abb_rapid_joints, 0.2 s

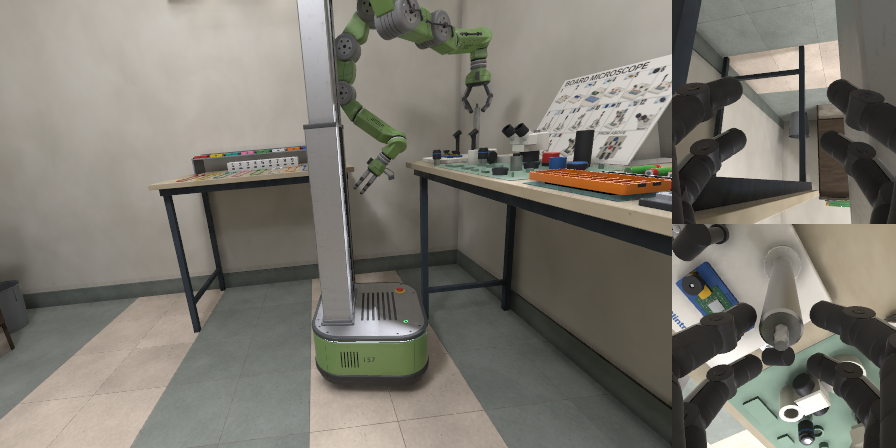R joints -45 31 42 24 139 120 -156, 484 201 1022, 0 0 -100, 94 -34 0, 31, tips 18 -24 147, 18 24 147, -18 23 146, -18 -23 146. L joints -9 -42 20 74 143 115 -126, -11 205 731, -67 8 -74, -11 -99 0, 50, tips 18 33 147, 18 -33 147, -18 -33 147, -18 33 147. Torso joints 843. Base. Camera 47 -1208 943, -13 96 -26, 99 11 -8
T_ROB_R: MoveAbsJ [-44.7,31.2,42.3,23.7,138.9,120.0,-156.4], vmax, fine, tool0;
T_ROB_R: g_MoveTo 31.1;
T_ROB_R: Set_thumb [18.4,-23.5,146.8];
T_ROB_R: Set_index [18.4,23.6,146.9];
T_ROB_R: Set_middle [-18.4,22.6,146.3];
T_ROB_R: Set_ring [-18.4,-22.8,146.3];
T_ROB_L: MoveAbsJ [-9.2,-41.9,20.2,73.6,143.5,115.4,-125.8], vmax, fine, tool0;
T_ROB_L: g_MoveTo 49.8;
T_ROB_L: Set_thumb [18.4,33.0,146.5];
T_ROB_L: Set_index [18.4,-32.8,146.9];
T_ROB_L: Set_middle [-18.4,-32.8,146.9];
T_ROB_L: Set_ring [-18.4,32.8,146.9];
Set_torso [842.5];
Set_base [0.0,0.0,0.0];

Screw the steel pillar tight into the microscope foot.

T_ROB_R: MoveAbsJ [-44.7,31.2,42.3,23.7,138.9,120.0,-156.3], vmax, fine, tool0;
T_ROB_R: g_MoveTo 21.5;
T_ROB_R: Set_thumb [18.4,-18.5,146.8];
T_ROB_R: Set_index [18.4,17.6,146.9];
T_ROB_R: Set_middle [-18.4,18.6,146.3];
T_ROB_R: Set_ring [-18.4,-18.8,146.3];
T_ROB_L: g_MoveTo 50.2;
T_ROB_L: Set_thumb [18.4,32.9,146.5];
T_ROB_L: Set_index [18.4,-33.1,147.0];
T_ROB_L: Set_middle [-18.4,-33.1,147.0];
T_ROB_L: Set_ring [-18.4,33.1,147.0];
Set_base [0.0,-0.1,0.0];
